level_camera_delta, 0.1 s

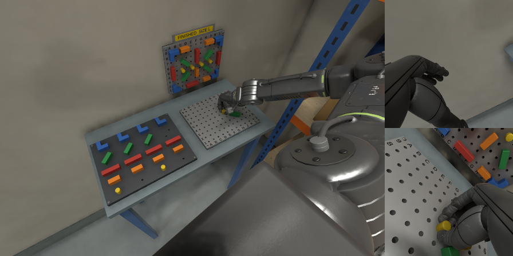R 131 571 520, 0 100 3, -51 -2 86, 9, tips 11 26 104, 20 48 106, 5 49 105, -8 36 47, -19 35 42. L -426 272 108, 0 100 0, 62 0 -78, 81, tips 13 10 103, 18 -89 104, 3 -90 105, -11 -90 102, -24 -88 86. Base. Head -38 53. Camera 1480, 0 80 60, 100 0 0

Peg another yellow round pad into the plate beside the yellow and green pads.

R500497500500500500503t500499500i500502500m500502500r500499501l500500500 L500500500500500500500 B500500500
